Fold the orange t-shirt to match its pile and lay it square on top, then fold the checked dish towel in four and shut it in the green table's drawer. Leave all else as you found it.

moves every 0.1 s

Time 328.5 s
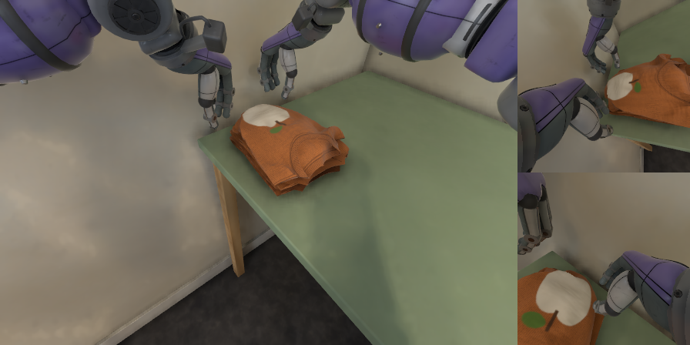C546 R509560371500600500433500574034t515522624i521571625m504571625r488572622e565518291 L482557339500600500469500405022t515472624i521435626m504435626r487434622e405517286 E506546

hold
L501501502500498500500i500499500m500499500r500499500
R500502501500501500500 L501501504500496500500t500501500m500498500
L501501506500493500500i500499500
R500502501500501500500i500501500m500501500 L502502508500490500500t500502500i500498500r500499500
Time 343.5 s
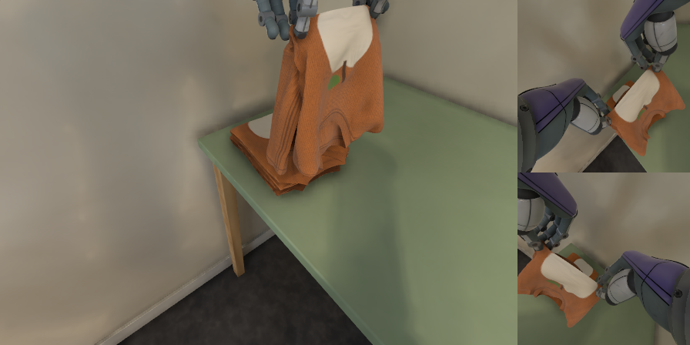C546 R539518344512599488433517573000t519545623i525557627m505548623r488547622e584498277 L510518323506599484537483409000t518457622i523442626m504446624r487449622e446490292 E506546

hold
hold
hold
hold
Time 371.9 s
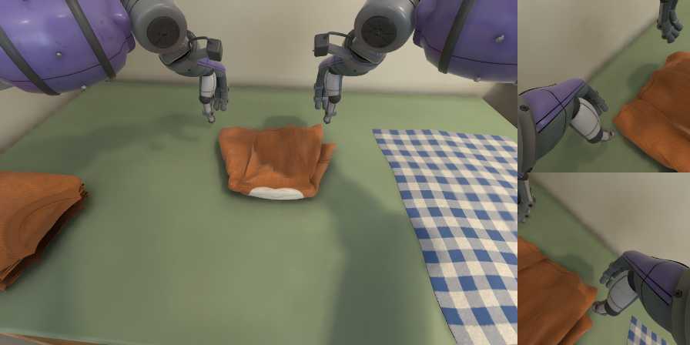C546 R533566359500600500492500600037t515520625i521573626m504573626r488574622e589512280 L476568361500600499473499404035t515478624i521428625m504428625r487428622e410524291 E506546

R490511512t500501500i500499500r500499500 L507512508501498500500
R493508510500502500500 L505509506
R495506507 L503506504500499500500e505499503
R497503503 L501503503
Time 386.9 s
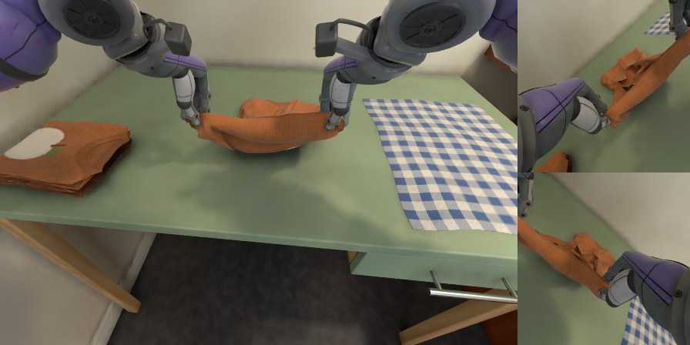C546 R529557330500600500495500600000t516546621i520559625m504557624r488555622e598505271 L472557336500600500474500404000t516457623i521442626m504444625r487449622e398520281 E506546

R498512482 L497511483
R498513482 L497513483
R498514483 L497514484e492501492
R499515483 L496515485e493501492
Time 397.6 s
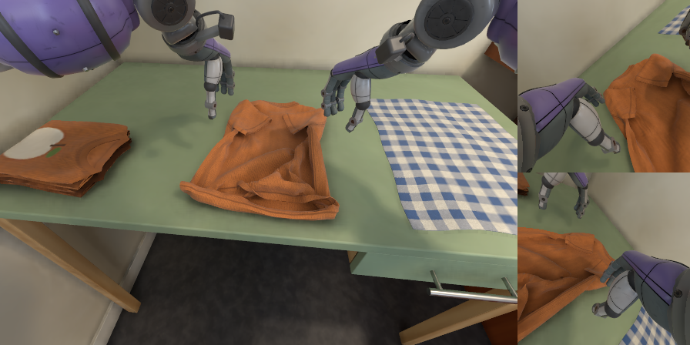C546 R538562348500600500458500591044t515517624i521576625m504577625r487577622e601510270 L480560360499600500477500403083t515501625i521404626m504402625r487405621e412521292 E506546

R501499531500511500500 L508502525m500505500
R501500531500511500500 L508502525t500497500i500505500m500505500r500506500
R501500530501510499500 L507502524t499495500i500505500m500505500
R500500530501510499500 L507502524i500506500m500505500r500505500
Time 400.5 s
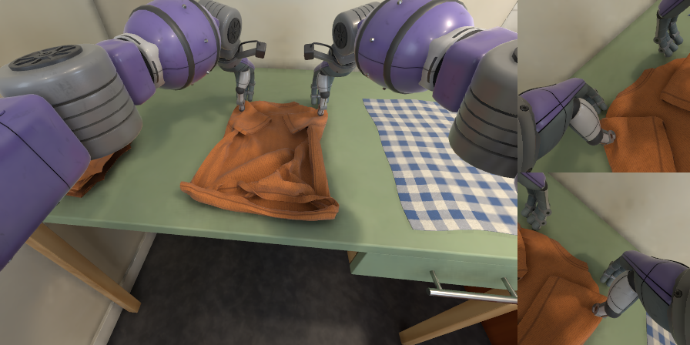C546 R539579388500600495499505600044t515517624i521576625m504577625r487577622e557526293 L490579392499600495477495403044t515482624i521424625m504423625r487423621e454531303 E506546

R499500500500500500500
hold
hold
hold
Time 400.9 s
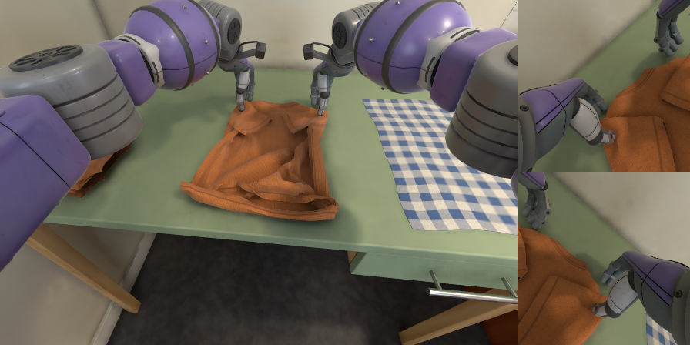C546 R538580388500600495499505600044t515517624i521576625m504577625r487577622e557526293 L490579392499600495477495403044t515482624i521424625m504423625r487423621e454531303 E506546

hold
R500501500 L500502500
R500504500 L500504500
R500508500 L500507500
R500509500 L500508500
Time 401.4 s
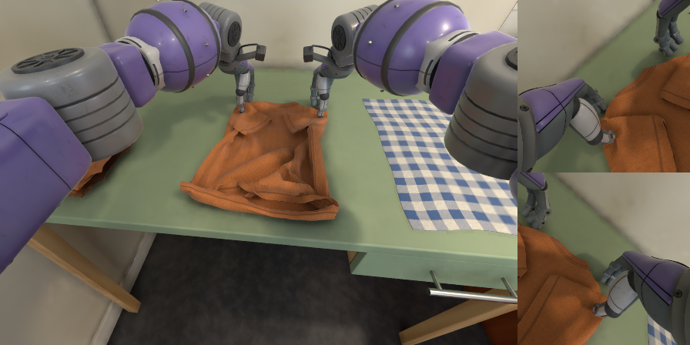C546 R538581388500600495499505600044t515517624i521576625m504577625r487577622e557527293 L490581392499600495477495403044t515482624i521424625m504423625r487423621e454532303 E506546

R500507500 L501507500
R500505500 L500505500
R500504500 L500504500
R500505500t501500500 L500504500
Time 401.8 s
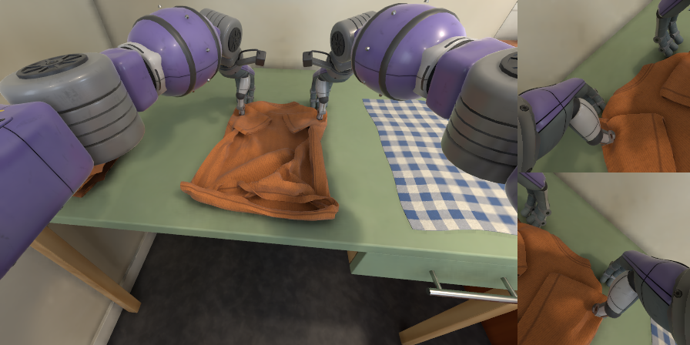C546 R538583388500600495499505600044t514517624i521576625m504576625r487577622e557528294 L490583392499600496477495403043t515482624i521424625m504423625r487423621e454533303 E506546

hold
Ri500501500 L500505500
Rt501501500 Lt500501501i500499501
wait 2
L500505500t501502500i501499500
hold
Rt502501501m501500500
hold
Ri499501501
R500505500
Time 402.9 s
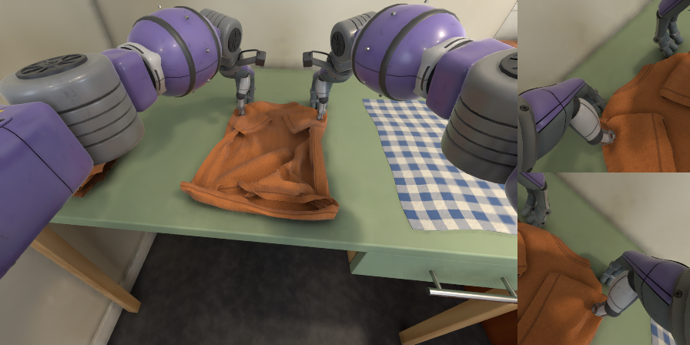C546 R538583388500600495498505600044t515517625i521576626m505576625r487577622e557528294 L490583392499600496477496403043t515482624i521424625m504423625r487423621e454533303 E506546

Rm499500500 Lt501502500i500499500
Ri500501500
Rt501502500i500499500m500499500r500498500 Lt501501500i500501500r500501500
Rm500498500 Lt501497500i500502500r500505500
R500505499t501503499i500498500m500499500 L500504500t501489499i500506500m500503500r500505500
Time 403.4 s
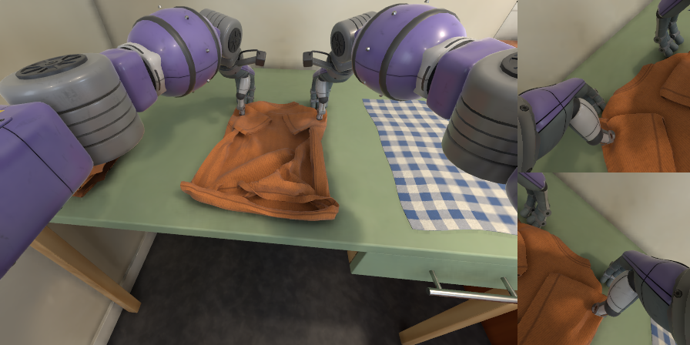C546 R538583388500600495498505600043t515518625i521576626m504575625r487575622e557528294 L490583392499600496477496403043t515482624i521424625m504424625r487426621e454533303 E506546

Rt500504499r500495500 L500504499t501481496i500510498m500505499r500504500
R501504499t501509499i500494499m500499500r500495500 Lt502477495i500513498m500507499r500503500
R501504499t501514497i500491498m500497499 L499504499t502483496i500510498m500507499r500504500
R500504498t501519496i500488498m500495499r500498500 Lt501492498m500505499r500505500
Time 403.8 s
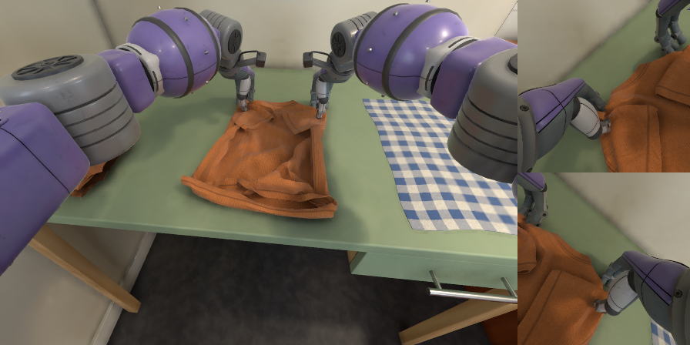C546 R538583387500600495499505600028t516528623i521569624m504573625r488570622e558528293 L490583392499600496477495403011t516460620i521437623m504432624r487431621e452533303 E506546

Rt501516496i500491498m500494499r500497500 L499503499t500498500m500504500r500506500
R500503499t501514496i500491498m500494499r500496500 Lt500503502i500501501r500505500
Rt501510497i500493498m500494499r500496500 L499503499t500504502m500501501
R501502499i500495499r500496500 L499504499t499505502r500502500
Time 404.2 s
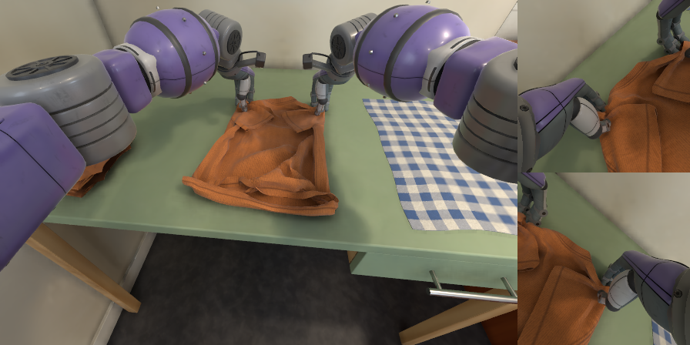C546 R538583387500600495499505600006t516542619i521561623m504565623r488566622e559528293 L490583391499600496477496403011t516461621i521437624m504434624r487437621e451533303 E506546

R500502499t500505499i500495499m500496500r500496500 Lm500501501r500503500
R500503499 L499504498499500501500t499504502
R501503499t501505499i500494499m500497500r500497500 Lt500499501i500503500m500502500
R501503499 L499505498t500498500i500504499m500502499r500501500
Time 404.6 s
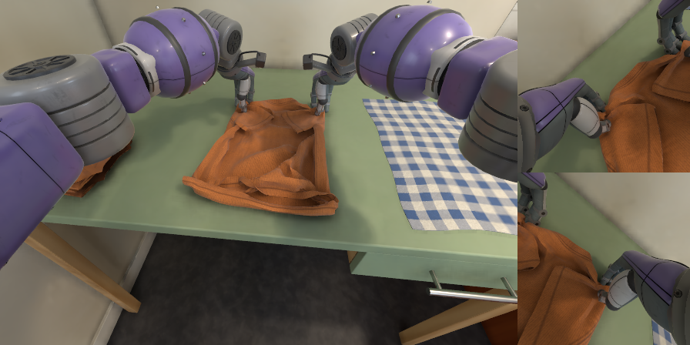C546 R538583386500600495499505600004t516543620i521561624m504563624r488562622e561528293 L490583391499600496477495403010t516462622i521438625m504436625r487439621e451533303 E506546

R501504498t501507498i499492498m500497499r500498500 Lt501492498i499507498m500504499r500502500
R500504498t501508498i499491498m500496500r500498500 L498504499i499507498m500504499
Rt501509497 L498504499t502488496i499510497m500505499
R500504499i500490497m500496499r500498500 L498504499t502488495i500510497m500504499r500501500
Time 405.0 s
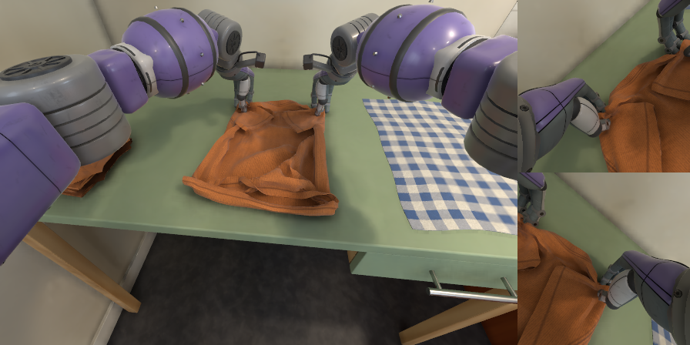C546 R538583386500600496499504600002t516543621i521561624m504561624r488559622e562527293 L489583390498600495477495403004t516459621i521440624m504440624r488441621e450533303 E506546

R500504498t501511496i500489497m500495499r500497500 L499504499t502487495i500511497m500504499r500502500
L499504499
R500504498i499488496 L499504499i499512496m500504499
R500505498t501512495i499487496m501495498r500499500 L499505499t502487495r500501500
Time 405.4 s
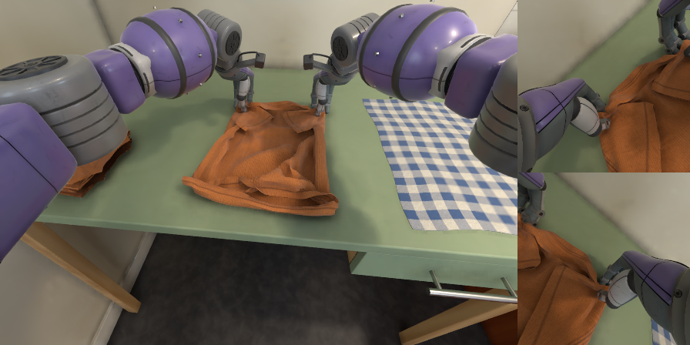C546 R538583385500600496499504600002t516543621i521560625m504560625r488557622e563527293 L489583390499600496477495403003t516458621i521440625m504441624r488443621e448533303 E506546

Rr500499500 L499505499r500501500
R501504498 L499504499t502486495i499513496m500504499
Rt501513495m500494498r500499500 Lr500501500
L499505499m500505498r500501500
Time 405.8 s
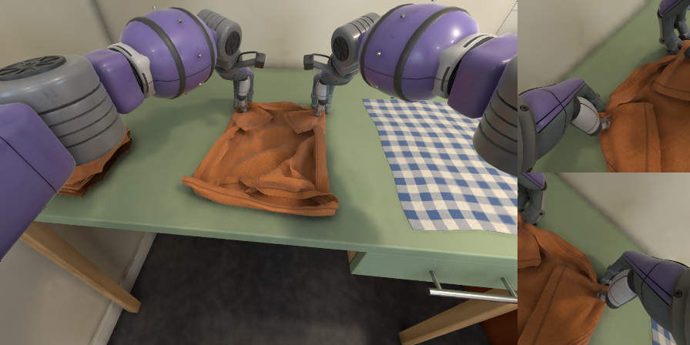C546 R538583385500600496499504600002t516543621i522560625m504560625r488556622e563527293 L489583390499600496477495403002t516458622i521440625m504441625r488444621e448533303 E506546

Lt502485494i499514495r500502500
Rt501514494i499486495r500499500 Lm501505498
L498504500
hold
hold
L499505500
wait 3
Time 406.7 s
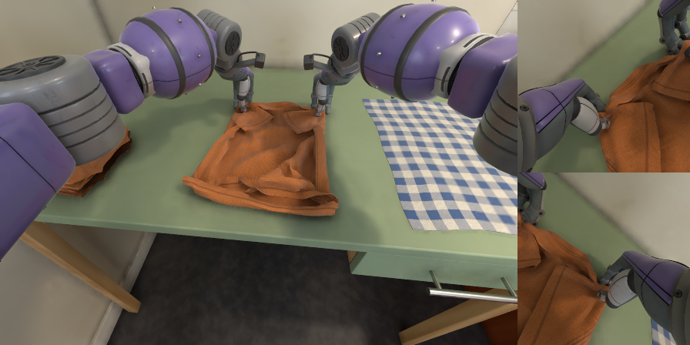C546 R538583385500600495499505600001t516543622i522560625m504560625r488555622e563527293 L489583390499600496477495403002t515458622i520440625m504441625r488446621e448533303 E506546

R501499499500500500500 L498499499501500500500
R501492497502500500500 L498492498503500500500
R502481496505500500500 L497482496505499499500m500505498
R502473494506500500500m500494497 L497474494506500498500i500514495m500505498
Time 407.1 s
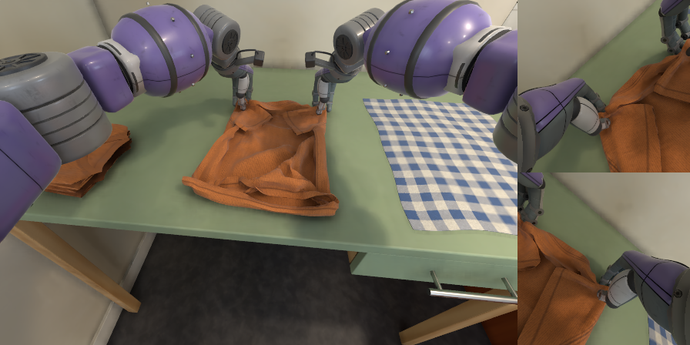C546 R539580384500600499499501600001t516543622i522559625m504560625r488555622e568524291 L489579389499600499477499403002t515458622i520440625m504442624r488446621e443532302 E506546

R503467493507500500500 L496467493507500498500
R502465492507500500500 L496465492507500498500
R502464490507500500500 L497464491506500498500r500501500
R502465489506500500500e517475489 L497465490505500498500e481484495
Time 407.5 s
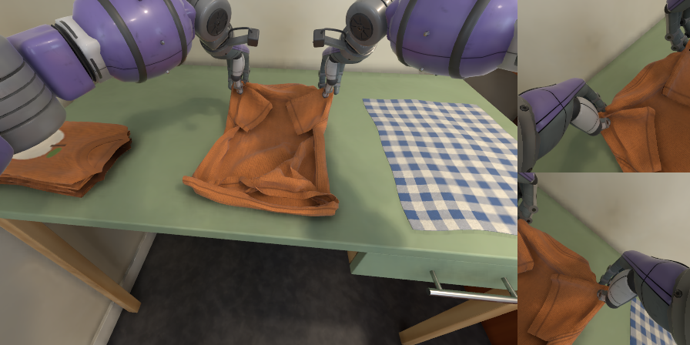C546 R540566381500600509499491600001t516543622i522560625m504559625r488555622e577516287 L488566386502600509477509403002t516458622i522440625m504442625r488446621e433527301 E506546

R502464488505500500500 L497465489505500499500e481483493
R502465487505500500500 L497466487505500499500e485484495
R502466486505500500500 L497465487505500499500
R502466486504500500500 L497465486504500499500
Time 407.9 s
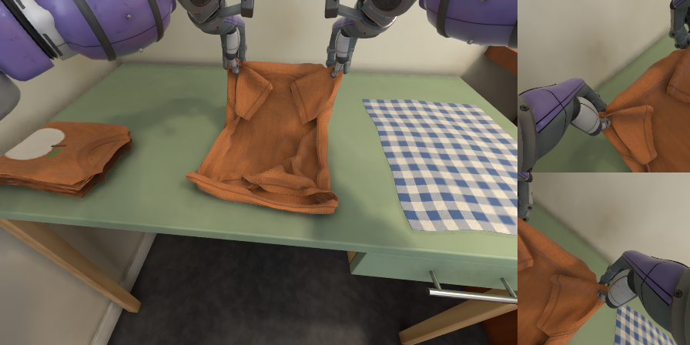C546 R541551376500599517499483599001t516543622i522560625m504560625r488555622e583506281 L486551381503599517478517404002t516458622i522440625m504442625r488447621e426521298 E506546

R501467485504500500500 L496467485504500499500
R501467484504500500500 L497467485504500499500
R500466483504500500500 L497466484504500499500
R500467483504500500500 L498467483504500499500e490485492
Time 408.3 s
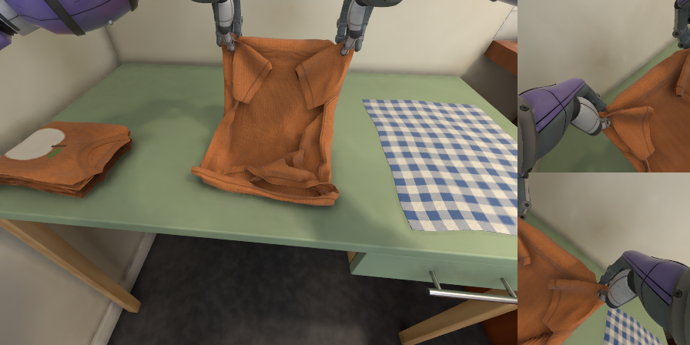C546 R541538370500597523499477597001t516543622i522560625m504560625r488555622e589501276 L485537375505597523478523405002t516458622i522440626m504442625r488447621e421516295 E506546

R500468484505500500500e512498490 L497468483504500499500e490485491
R500469483505500500500e512504492 L498468483504500499500e490486493
R500468482504500500500e511502492 L498468483504500499500e491487492
R500468481504500500500e509499492 L498468482505500499500
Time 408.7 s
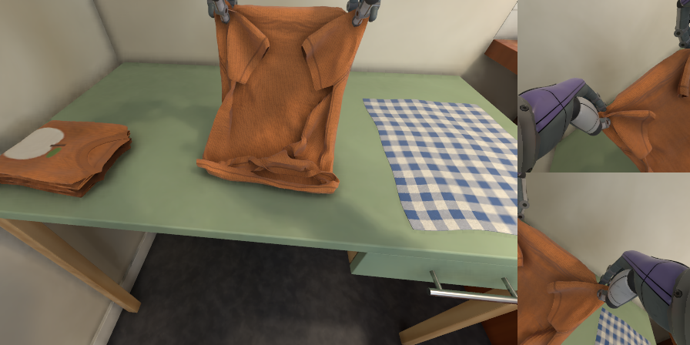C546 R541523363500596530499470596001t516543621i522560625m504560625r488555622e593500272 L485523368506596529478530407002t516458622i522440626m504442625r488447621e416510292 E506546

R499468481504500500500e508500493 L498468481505500499500
R499470481504500500500e507501494 L498469481504500499500
R499469480505500500500e506499494 L498468480504500499500m500506498
R499469479505500500500e505499495 L497469479504500499500
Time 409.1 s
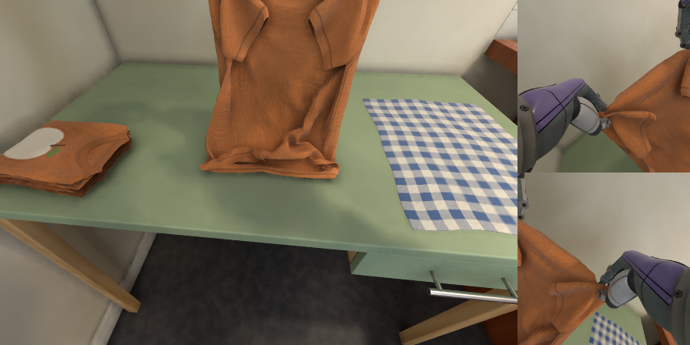C546 R541510355500593536499464593001t516543621i522560625m504560625r488555622e596499269 L484510360508593535479536409002t516457622i522440626m504442625r488447621e414505289 E506546

R499469479504500500500e504500496 L497470478504500499500i499515495
R498471479504500500500e502500498 L498470478504500499500t502484494
R499471478505500500500e503498496 L498470478505500499500
R499471477505500500500e502496496 L497470477505500499500t501484493i498516494r500501500
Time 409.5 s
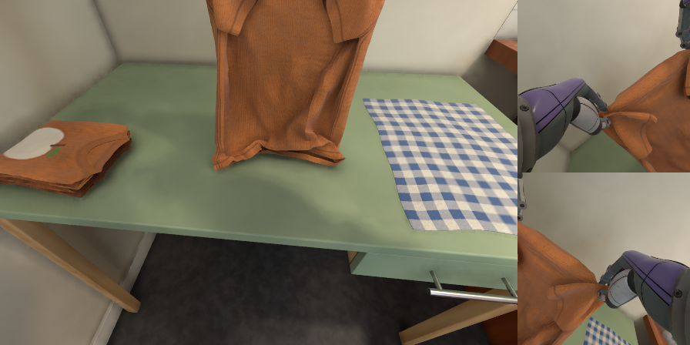C546 R540498346500591542499458591001t517543621i522560625m504560625r488555622e598499268 L483498352509591541479542412001t517457622i522440626m504442625r488447621e411500285 E506546

R498471476504500500500e501497497 L497472477504500498500t501484493m501506497e497495496
R497473476504500500500e499498500 L497473477504500499500e500498499
R497474476504500500500e498498500 L498475476504501499500e502500502
R498474475505500500500 L498474475505500499500e501497499
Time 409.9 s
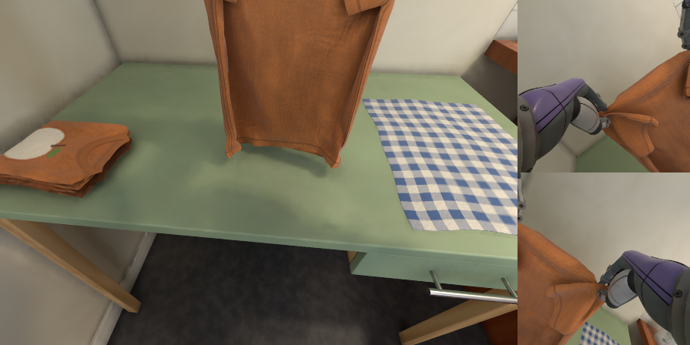C546 R539486337499588548499452588001t517544621i522560625m504559625r488555622e598498267 L482486342511588547480548415001t516457622i522440626m505442625r488448621e411498284 E506546

R498474473505500500500 L497474473505500499500
R498475472505500500500 L497474472505500499500
R498478474504500500500 L497477473504500499500
R498481477503500500500 L497481477503500499500
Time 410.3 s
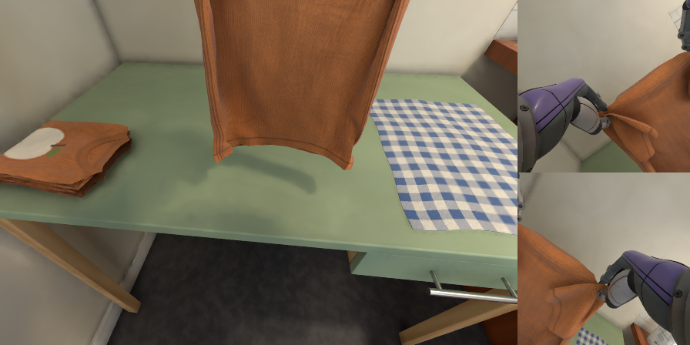C546 R538476326499584554499446584001t517544621i522560625m504559625r488555622e598494264 L481476331512584553481554418001t516457622i522439626m505442625r488448621e410495282 E506546

R498485482502500500500 L498485482502500499500
R498488486502500500500 L498489487502500500500
R499494493 L499494493
hold
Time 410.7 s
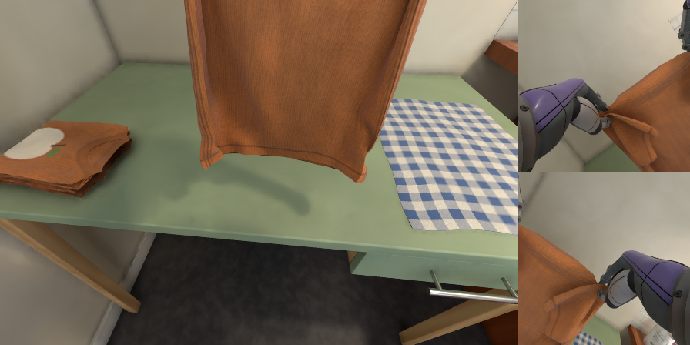C546 R538471320499582557499443582001t517544621i522560625m504559625r488555622e598491262 L480471325512582556481557420001t516457622i522439626m505442625r488448621e410492280 E506546

hold
hold
hold
hold
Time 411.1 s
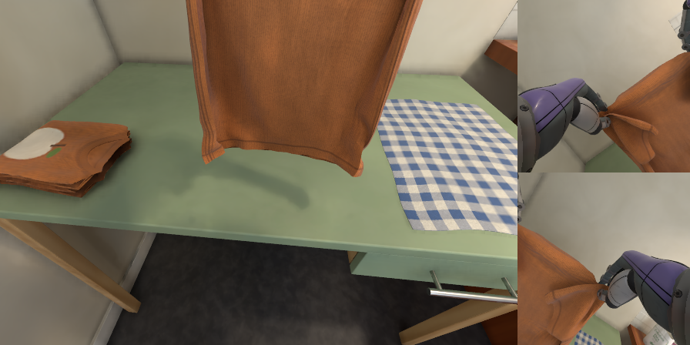C546 R538471320499583556499444583001t517544621i522560625m504560625r488555622e598491262 L481471325512582555481557420001t516457622i522439626m505442625r488448621e410492280 E506546

hold
hold
hold
hold
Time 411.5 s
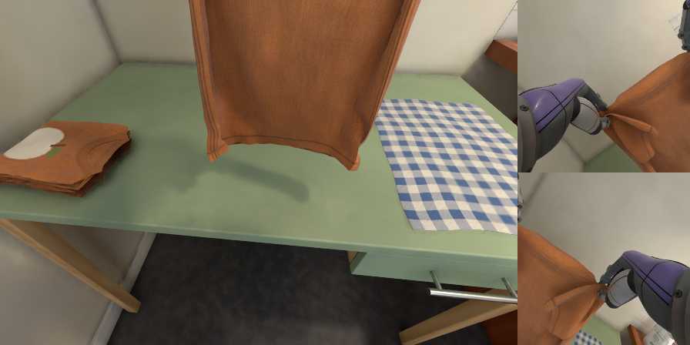C546 R538471320499583556499444583001t517544621i522560625m504560625r488555622e598491262 L481471325512582555481557420001t516457622i522439626m505442625r488448621e410492280 E506546

hold
hold
hold
hold
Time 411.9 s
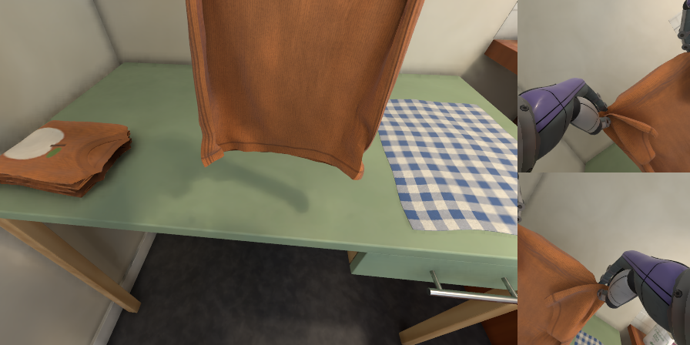C546 R538471320499583556499444583001t517544621i522560625m504560625r488555622e598491262 L481471325512582555481557420001t516457622i522439626m505442625r488448621e410492280 E506546

hold
hold
hold
hold
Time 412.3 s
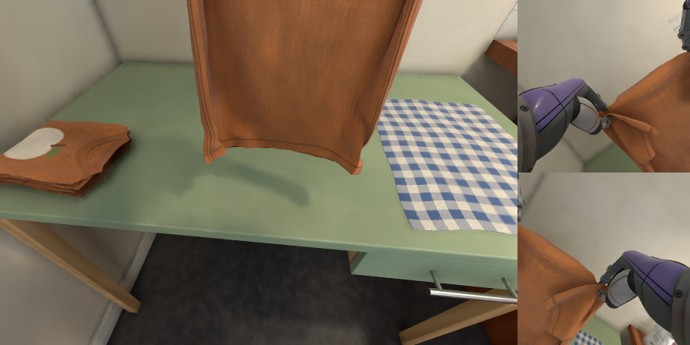C546 R538471320499583556499444583001t517544621i522560625m504560625r488555622e598491262 L481471325512582555481557420001t516457622i522439626m505442625r488448621e410492280 E506546

hold
hold
hold
hold
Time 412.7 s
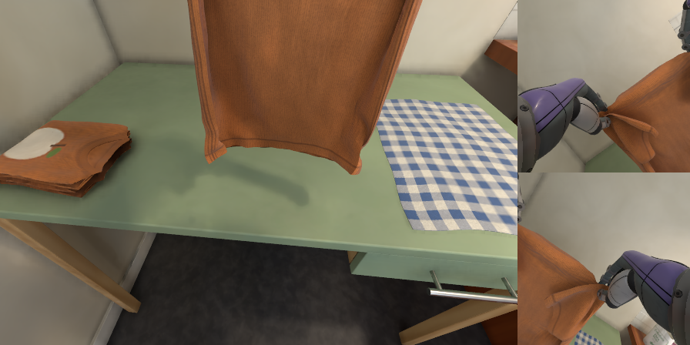C546 R538471320499583556499444583001t517544621i522560625m504560625r488555622e598491262 L481471325512582555481557420001t516457622i522439626m505442625r488448621e410492280 E506546

hold
hold
hold
hold
hold
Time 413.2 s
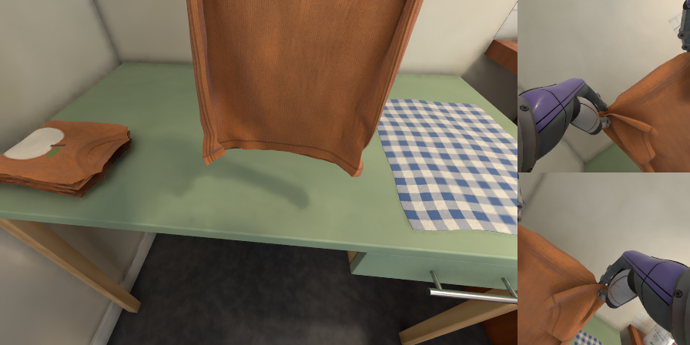C546 R538471320499583556499444583001t517544621i522560625m504559625r488555622e598491262 L481471325512582555481557420001t516457622i522439626m505442625r488448621e410492280 E506546

hold
hold
hold
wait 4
B492502500
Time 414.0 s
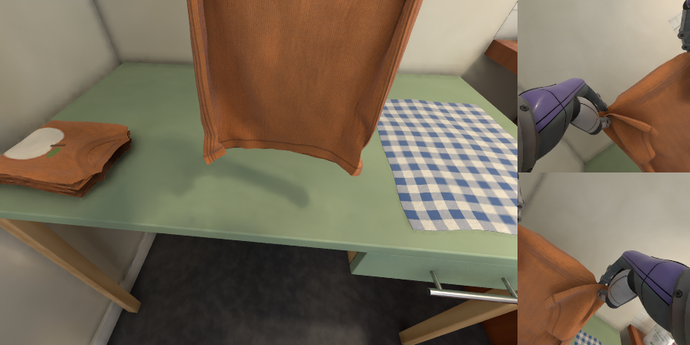C546 R538471320499583556499444583001t517544621i522560625m504560625r488555622e598491262 L481471325512582555481557420001t516457622i522439626m505442625r488448621e410492280 E506546

B478506500
R499499496 B462510500
R498497493501500499500 B451513500
B444514501
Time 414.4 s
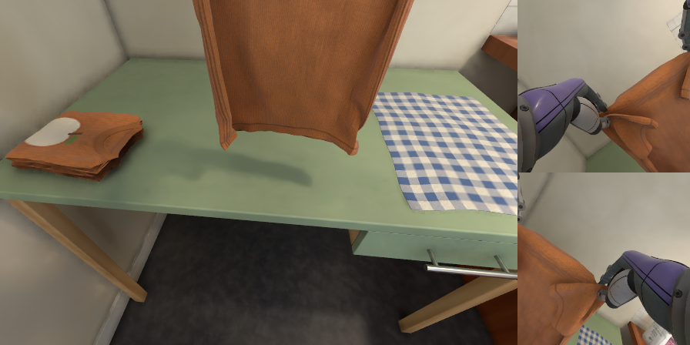C546 R538471320499583556499444583001t517544621i522560625m504560625r488555622e598491262 L481471325512582555481557420001t516457622i522439626m505442625r488448621e410492280 E506546

B443515501
B447514500
B458511500
B472507500
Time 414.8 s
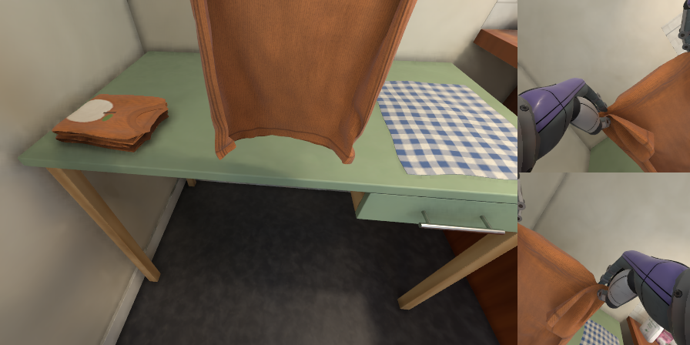C546 R538471320500582557499443582001t517544621i522560625m504559625r488555622e597491261 L481471325513582556481557420001t516457622i522439626m505442625r488448621e410492278 E506546

B488503500
hold
hold
hold
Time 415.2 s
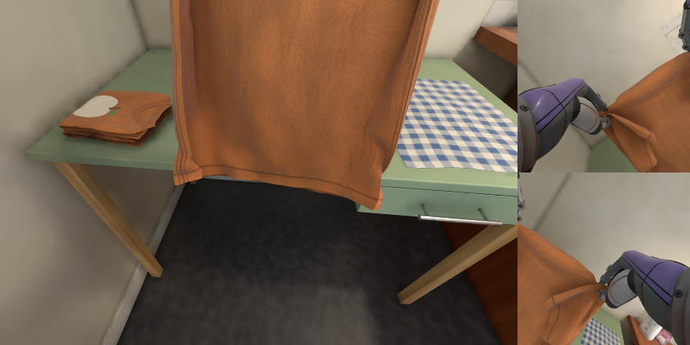C546 R538471320500583556499444583001t517544621i522560625m504559625r488555622e598491262 L481471325512582555481557420001t516457622i522439626m505442625r488448621e410492279 E506546

hold
hold
hold
L500500500
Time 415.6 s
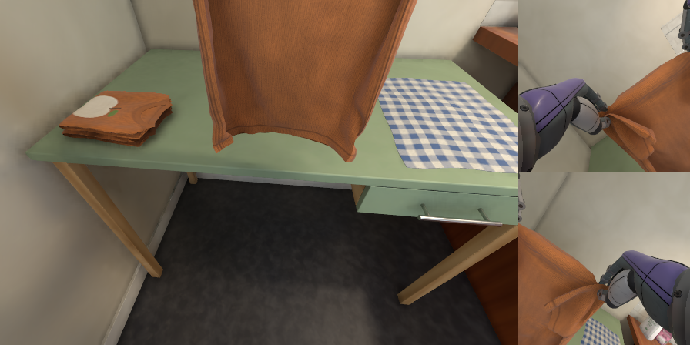C546 R538471320500582557499443582001t517544621i522560625m504560625r488555622e598491262 L481471325512582555481557420001t516457622i522439626m505442625r488448621e410492280 E506546

hold
hold
hold
hold
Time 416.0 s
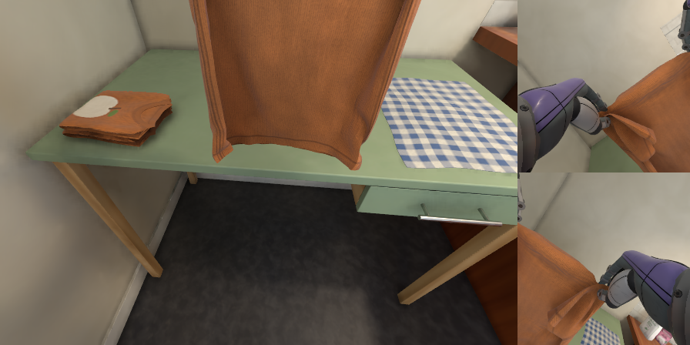C546 R538471320500582557499443582001t517544621i522560625m504559625r488555622e598491262 L481471325512582555481557420001t516457622i522439626m505442625r488448621e410492280 E506546

R500500500
hold
hold
hold
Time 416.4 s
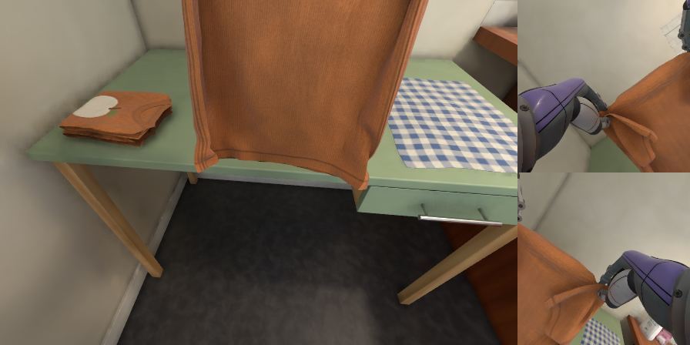C546 R538471320500582557499443582001t517544621i522560625m504559625r488555622e598491262 L481471325512582555481557420001t516457622i522439626m505442625r488448621e410492280 E506546

hold
hold
hold
hold
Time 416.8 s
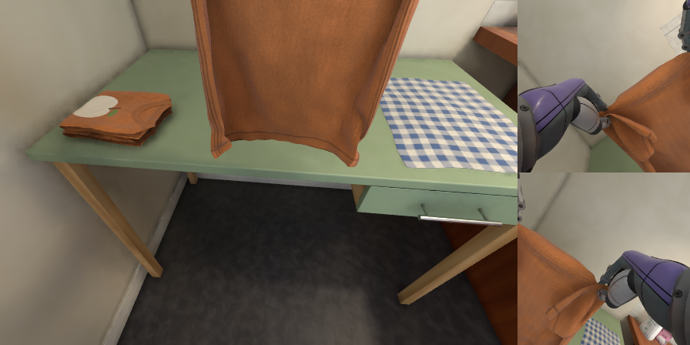C546 R538471320500582557499443582001t517544621i522560625m504560625r488555622e598491262 L481471325512582555481557420001t516457622i522439626m505442625r488448621e410492280 E506546

hold
hold
hold
hold
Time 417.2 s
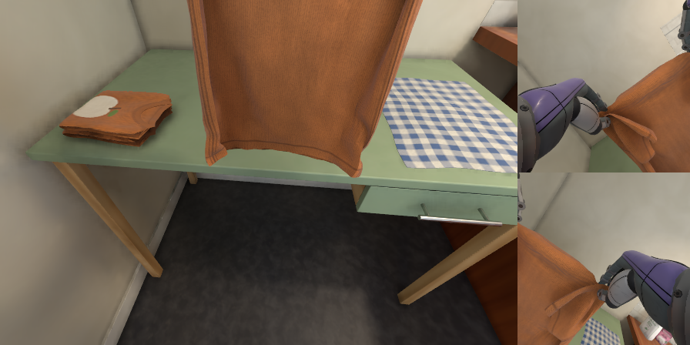C546 R538471320500582557499443582001t517544621i522560625m504559625r488555622e598491262 L481471325512582555481557420001t516457622i522439626m505442625r488448621e410492280 E506546

hold
hold
hold
hold
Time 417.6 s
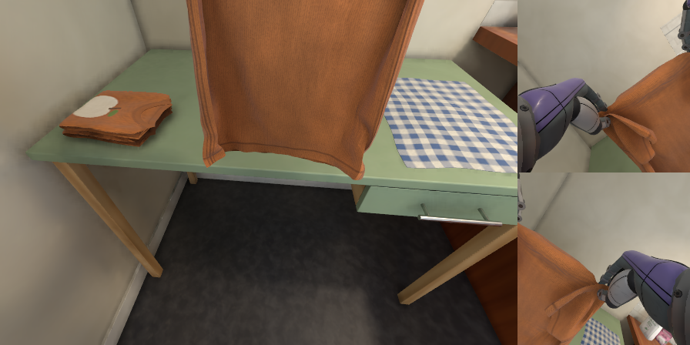C546 R538471320500582557499443582001t517544621i522560625m504559625r488555622e598491262 L481471325512582555481557420001t516457622i522439626m505442625r488448621e410492280 E506546

hold
hold
hold
hold
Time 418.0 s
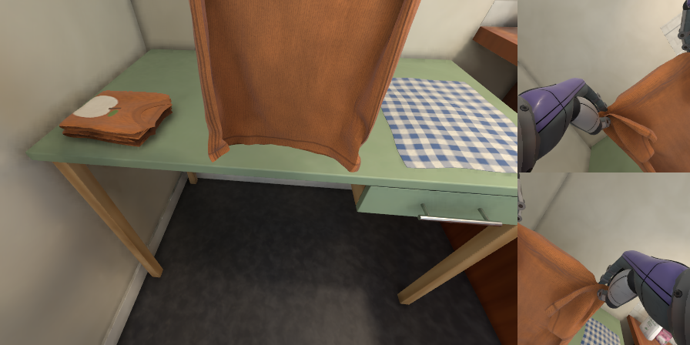C546 R538471320500582557499443582001t517544621i522560625m504560625r488555622e598491262 L481471325512582555481557420001t516457622i522439626m505442625r488448621e410492280 E506546

B502500500
B510500500
B524501500
B541501501
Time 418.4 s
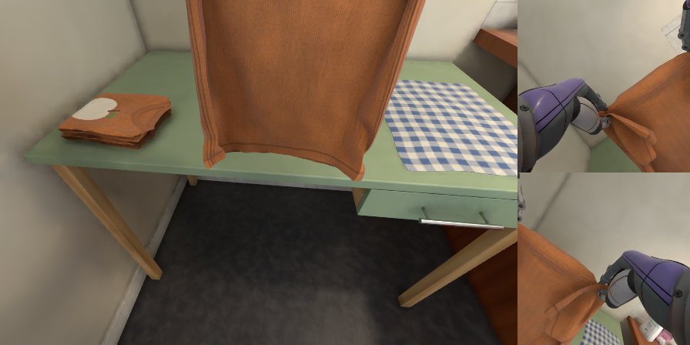C546 R538471320500582557499443582001t517544621i522560625m504559625r488555622e598491263 L481470325512582556481557420001t516457622i522439626m505442625r488448621e410492281 E506546

B553501501
B558501501
B558501501
B551501501
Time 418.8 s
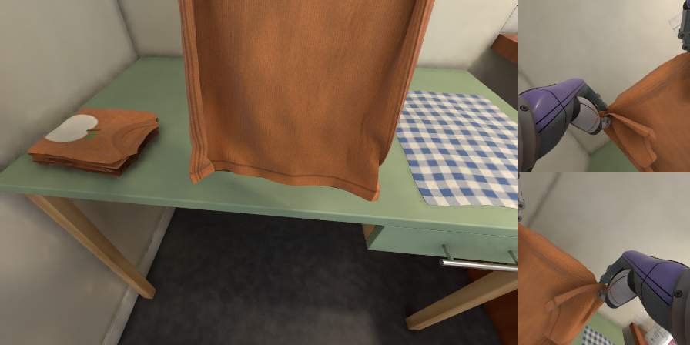C546 R538471320500583556499444583001t517544621i522560625m504559625r488555622e597491262 L481471325512582555481557420001t516457622i522439626m505442625r488448621e410492279 E506546

B541501501
B524501500
hold
hold
